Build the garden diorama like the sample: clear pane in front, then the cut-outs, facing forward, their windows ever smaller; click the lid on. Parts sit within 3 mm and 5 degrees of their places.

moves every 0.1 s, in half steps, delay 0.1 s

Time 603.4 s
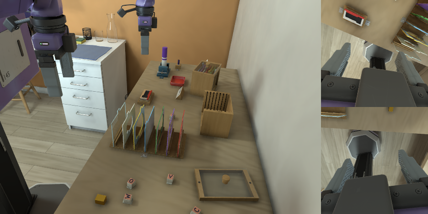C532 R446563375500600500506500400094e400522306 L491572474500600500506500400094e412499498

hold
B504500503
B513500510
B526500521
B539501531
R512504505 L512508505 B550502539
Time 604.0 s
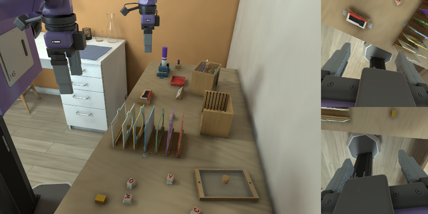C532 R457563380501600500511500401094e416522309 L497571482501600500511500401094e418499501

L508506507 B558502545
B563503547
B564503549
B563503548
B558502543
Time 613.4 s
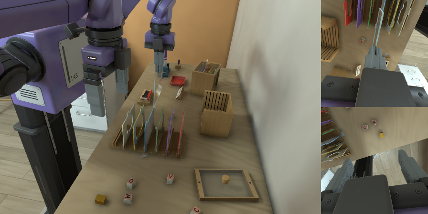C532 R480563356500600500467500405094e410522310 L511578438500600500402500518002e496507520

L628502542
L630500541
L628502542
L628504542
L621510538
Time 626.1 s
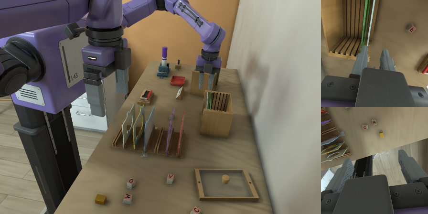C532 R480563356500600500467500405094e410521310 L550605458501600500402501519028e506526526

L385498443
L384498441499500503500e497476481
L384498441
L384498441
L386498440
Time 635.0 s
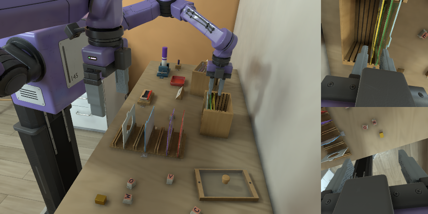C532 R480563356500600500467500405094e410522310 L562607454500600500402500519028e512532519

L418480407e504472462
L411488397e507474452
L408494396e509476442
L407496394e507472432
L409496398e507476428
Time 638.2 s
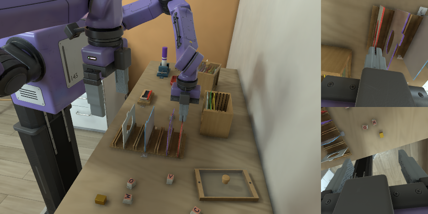C532 R480563356500600500467500405094e410521310 L529615416500600500402500518002e516526492

L500440500
L498420501e484468517
L498398501e478462520
L499386503
L505386506
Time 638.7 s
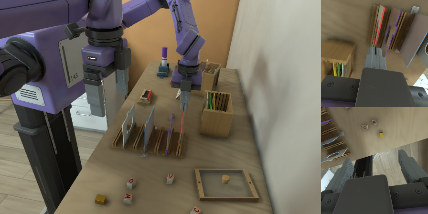C532 R480563356500600500467500405094e410522310 L529595416500600500402500518002e512519495

L516394514
L534414532
L553434549e492494542
L571456567
L586472578
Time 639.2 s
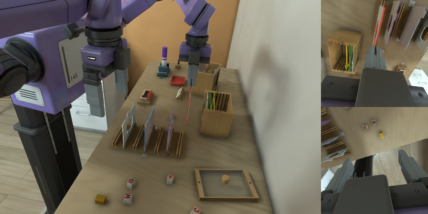C532 R479563356500600500467500405094e410521310 L537580423500600500402500518002e509514502

L592486586500502500500
L593496588
L593500588e507532541
L590504587
L585510583
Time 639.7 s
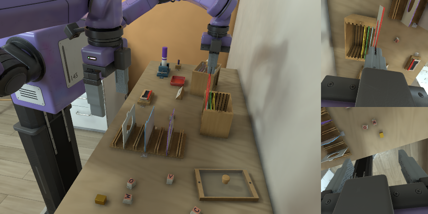C532 R480563356500600500467500405094e410522310 L556578441500600500402500519002e510520511

L577516574
L558522554
L537524533
L516518514
hold
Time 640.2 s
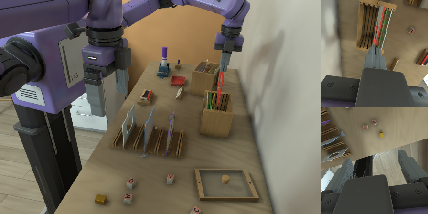C532 R480563356500600500467500405094e410521310 L568583452500600500402500519002e511524514

hold
hold
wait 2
L500512500
L500524500
L500532500
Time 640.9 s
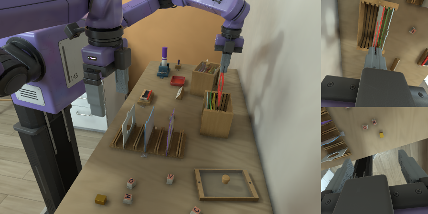C532 R480563356500600500467500405094e410521310 L568584452500600500402500519002e511524514

L501532502e507518505
L500534500
L500540500
L500556500
L500572500
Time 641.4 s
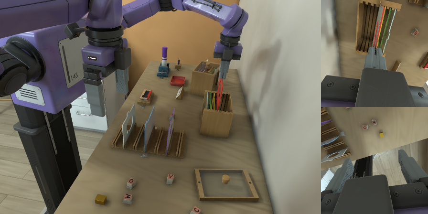C532 R480563356500600500467500405094e410521310 L568591452500600500402500519002e513528515

L500586500
L500588500
L500582500e512538501
L500570500
L498552501
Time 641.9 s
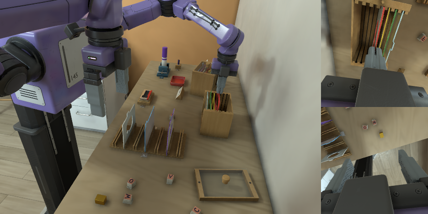C532 R480563356500600500467500405094e410522310 L568609452500600500402500519002e515535514

L498534501
L498518501
hold
hold
hold
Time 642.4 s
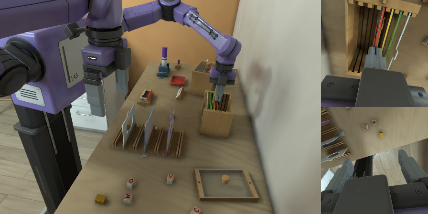C532 R480563356500600500467500405094e410522310 L568615452500600500402500519002e516537514

L500500500500500500526
hold
hold
hold
L499490498
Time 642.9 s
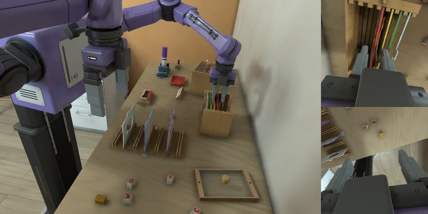C532 R480563356500600500467500405094e410522310 L568615452500600500402500519028e516537514

L499474498
L489462496
L472454489
L446460480
L418468469
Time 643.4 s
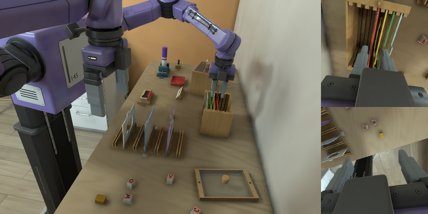C532 R480563356500600500467500405094e410522310 L564608451500600500402500519028e514533515

L395480463e484474517
L383488457e485476514
L378494456e489480505
L377498454
L377498454
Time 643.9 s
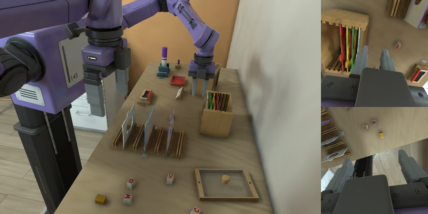C532 R480563356500600500467500405094e410521310 L540605442501600500402501519028e511527518

L377498454
L377498454499498503500
L375498455e497470463
L375498455e498470456
L377498454e498470447
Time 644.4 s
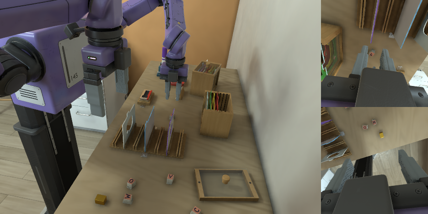C532 R480563356500600500467500405094e410521310 L514604432500600500402500518028e510520511

L377498454e496466437
L377498454e493466428
L379498455e491466424
L386500458e488468421
L403500466e486474431
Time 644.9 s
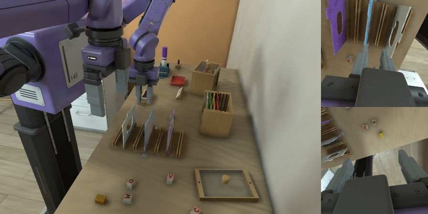C532 R480563356500600500467500405094e410521310 L489604423500600500402500518028e508512496

L427498474e487482446
L454498483
L478500491
L491500495
hold
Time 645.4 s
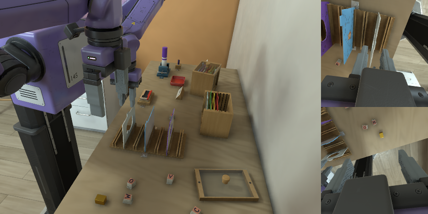C532 R480563356500600500467500405094e410521310 L479604420500600500402500518028e506510489

hold
L500500500
L500504500
L501520502
L501536502
L501548502
L500548500
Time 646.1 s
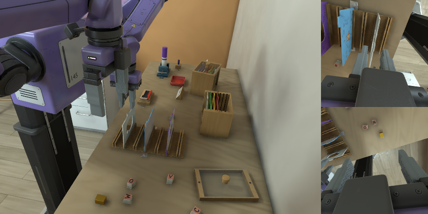C532 R480563356500600500467500405094e410521310 L479608420500600500402500518028e507511486

L498542501
L498532501e510516484
L498518501
L500508500
hold
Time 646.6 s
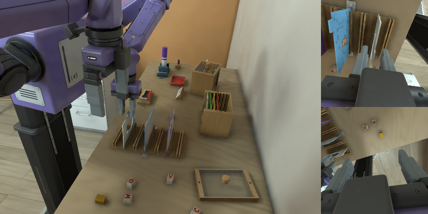C532 R480563356500600500467500405094e410521310 L478615420500600500402500518028e509514483

L500500500500500500472
L500500500
hold
hold
hold
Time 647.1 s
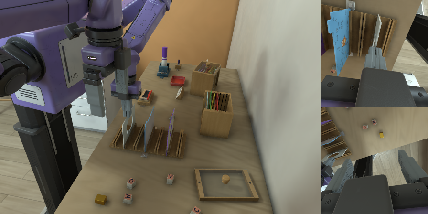C532 R480563356500600500467500405094e410521310 L478615420500600500402500518002e509514483

hold
L500484500
L500466500
L500436500
L500412500e478470542
L500388500e474466551
L503378501e471466554
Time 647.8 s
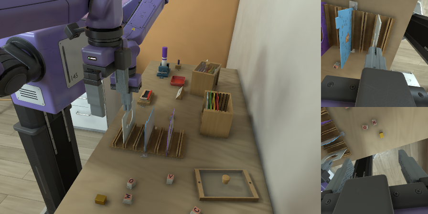C532 R480563356500600500467500405094e410521310 L479604420500600499402500518002e505509490

L514382506e472472556
L532394511e476482556
L563418520e490500561
L592440528e499514561
L615464535e510528560
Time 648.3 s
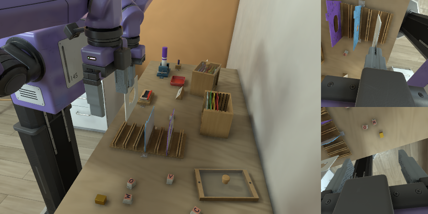C532 R479563356500600500467500405094e410522310 L485581422500600499402500518002e502506503

L626482538e513534554
L630494538e516538546
L631498540e517538539
L631502540e518538531
L631502540501502497500e516536523
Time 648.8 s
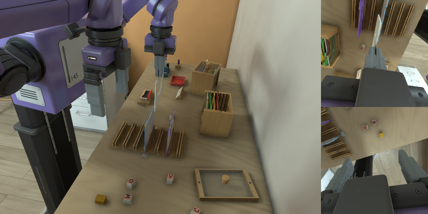C532 R480563356500600500467500405094e410521310 L514578430499600499402499518002e505514513

L632504542e517534516
L633502539e516530510
L633502539e518528500
L631502540e519528493
L631502540e521528488
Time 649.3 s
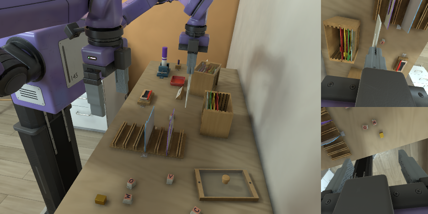C532 R480563356500600500467500405094e410522310 L539578437499600499402499519002e509520515

L631504540e522526478
L626510538e524528472
L615516535
L586524525
L554526515
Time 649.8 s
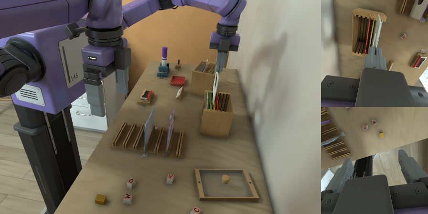C532 R480563356500600500467500405094e410522310 L565579445499600499402499519002e513526510

L526520507
L511512504
hold
hold
L500500500
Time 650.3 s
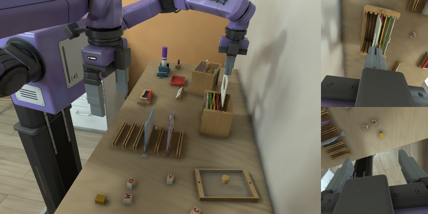C532 R480563356500600500467500405094e410522310 L570583446500600500402500519002e514528509

hold
L500506500
L500520500
L500530500
L500532500
L500532500
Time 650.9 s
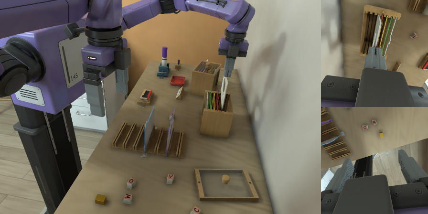C532 R480563356500600500467500405094e410522310 L570586446500600500402500519002e515529509

L500534500
L500546500
L500564500e509528505
L500580500e512538505
L500588500
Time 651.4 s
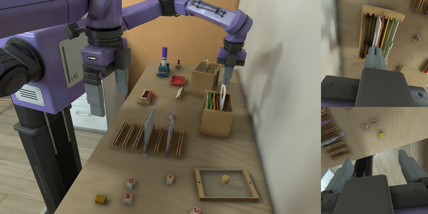C532 R480563356500600500467500405094e410522310 L571596446500600500402500519002e516534510

L500586500
L498578501
L498562501
L500542500
L500524500
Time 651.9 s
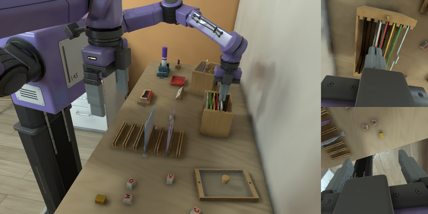C532 R480563356500600500467500405094e410521310 L570612446500600500402500519002e518540509

L500512500
hold
hold
L500500500500500500526
hold
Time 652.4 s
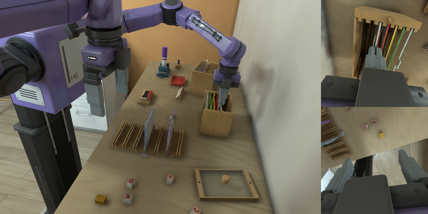C532 R479563356500600500467500405094e410521310 L570615446500600500402500519002e518540509

hold
hold
L497496499
L497482499
L496466497e497490504
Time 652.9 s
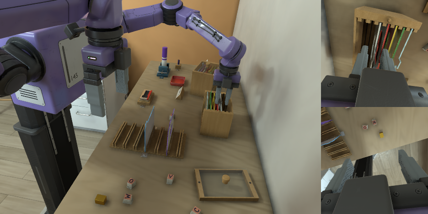C532 R480563356500600500467500405094e410521310 L570614446500600500402500519028e518540509

L482456487e496486504
L462456472
L433464450
L412472434
L397484423
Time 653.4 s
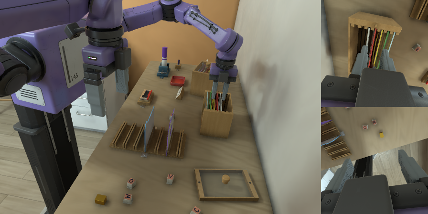C532 R480563356500600500467500405094e410522310 L559605437500600500402501519028e517535509

L391490420e498472470
L389496419501498502500e499476462
L389496419e500478455
L389498419e500476446
L390496418e498474441
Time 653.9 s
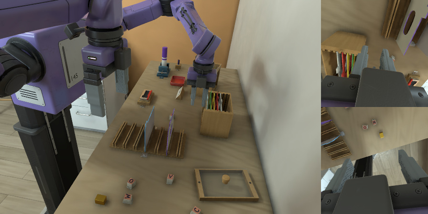C532 R480563356500600500467500405094e410522310 L538604422500600500402500518028e516529501

L394498421e496476437
L402498428e493478436
L421498443e494484447
L445498460
L470498479
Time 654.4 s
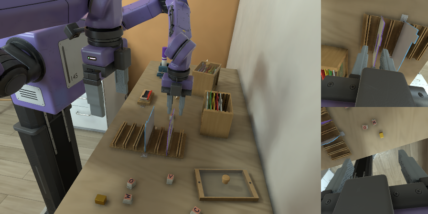C532 R480563356500600500467500405094e410521310 L518604408500600500402500518028e515524488

hold
hold
L500500500
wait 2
L500518500
L500538500
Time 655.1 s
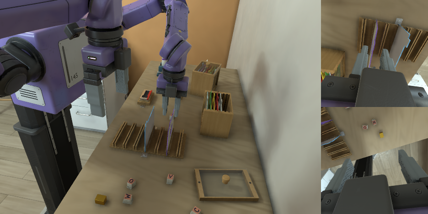C532 R480563356500600500467500405094e410521310 L517604407500600500402500518028e515524487

L500550500
L500550500
L500542500
L500532500e507520496
L498520501
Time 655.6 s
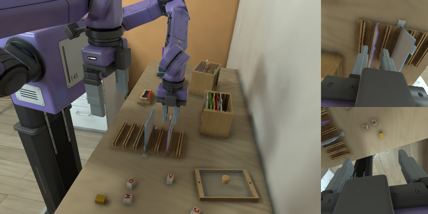C532 R480563356500600500467500405094e410522310 L517613407500600500402500518028e517528485

hold
hold
L500500500500500500472
hold
hold
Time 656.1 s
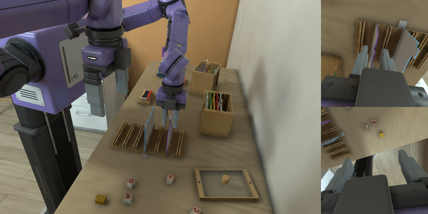C532 R480563356500600500467500405094e410522310 L517615407500600500402500518003e517529485

hold
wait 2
L500482500
L500462500
L500430500
L500406500e484458517
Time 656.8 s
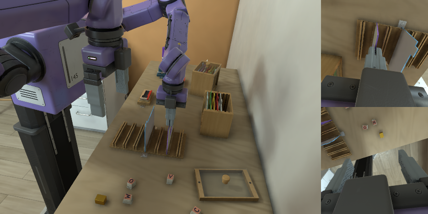C532 R480563356500600500467500405094e410522310 L517611407500600500402500518002e516527486

L500384500e478452520
L504374503e474450520
L517380512e476456523
L536396523e481468529
L564422540e492486538
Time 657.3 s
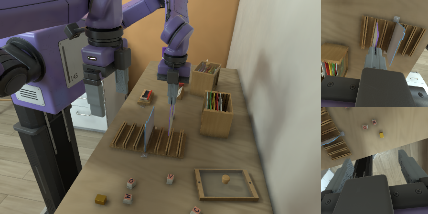C532 R479563356500600500467500405094e410522310 L519585408500600500402500518002e511517491

L590448556e499502543
L609470567e505514547
L618486571e510524542
L620496572
L620498572
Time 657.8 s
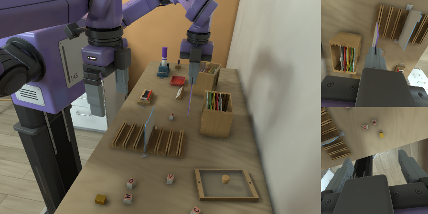C532 R480563356500600500467500405094e410522310 L539578420499600500402499518002e512520500

L620500572
L620502572501502497500
L615508570e514534506
L605514564e516536501
L579522548
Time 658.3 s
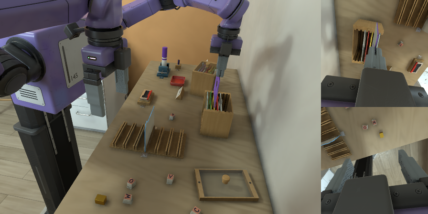C532 R480563356500600500467500405094e410522310 L564579435500600500402500519002e515526503

L551526531
L525522514
hold
hold
L500500500
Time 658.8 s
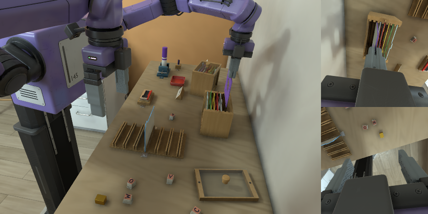C532 R480563356500600500467500405094e410521310 L573583440500600500402500519002e516529502

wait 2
L500512500
L500524500
L498532501
L499532503
L500534500
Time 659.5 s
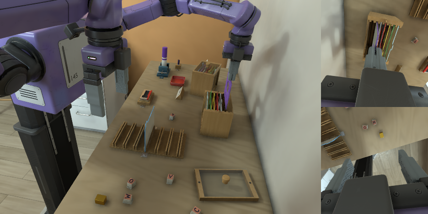C532 R480563356500600500467500405094e410521310 L573586440500600500402500519002e517531503

L500540500
L500556500
L500574500e509534505
L500586500e511540504
L500590500e512542501
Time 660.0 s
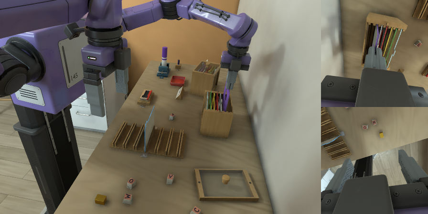C532 R480563356500600500467500405094e410522310 L573598440500600500402500519002e518536503

L500582500e509536500
L498570501
L498550501
L500534500
hold
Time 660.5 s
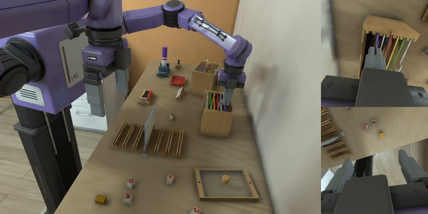C532 R480563356500600500467500405094e410522310 L573613440500600500402500519002e520542503

L500508500
hold
hold
L500500500500500500526
hold
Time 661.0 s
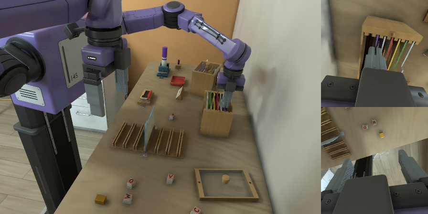C532 R480563356500600500467500405094e410522310 L573615440500600500402500519002e520542503

hold
hold
hold
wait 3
L500492500
L500476500
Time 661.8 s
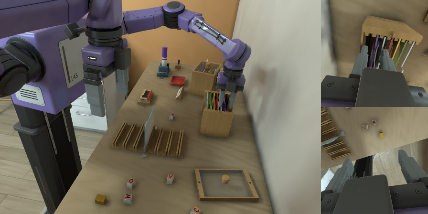C532 R480563356500600500467500405094e410522310 L573615440500600500402500519028e520542503

L489462496
L472454489
L446458476
L419468462e490470512
L398478452e491474509
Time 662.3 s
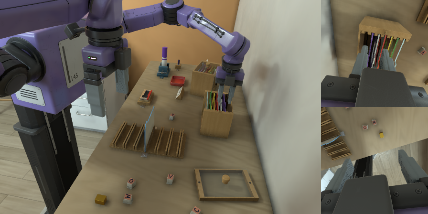C532 R480563356500600500467500405094e410522310 L567607438501600500402501519028e518536505

L387488447e493476504
L382494447501498502500e493474495
L380496446e495474485
L379498444e496474478
L379498444e496474473
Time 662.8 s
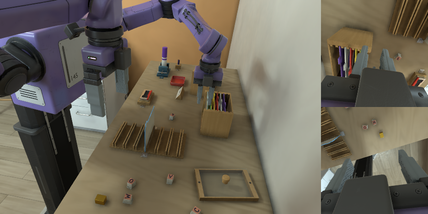C532 R480563356500600500467500405094e410521310 L543605427501600500402501518028e517531504

L380498443e496474464
L381498445
L381498445
L381498445
L384498446e490476440
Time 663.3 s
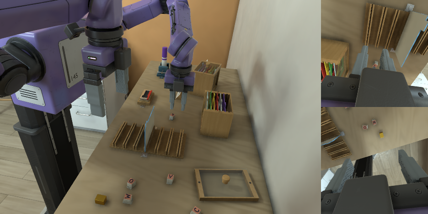C532 R480563356500600500467500405094e410522310 L518604415500600500402500518028e515524494

L390498449e490480440
L408498458
L431498469
L456498479
hold
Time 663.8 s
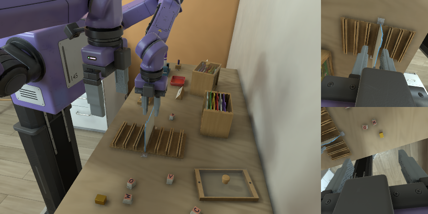C532 R480563356500600500467500405094e410521310 L498604406500600501402500518028e513521483

L492500497
hold
hold
L498520501
L498538501498500501500
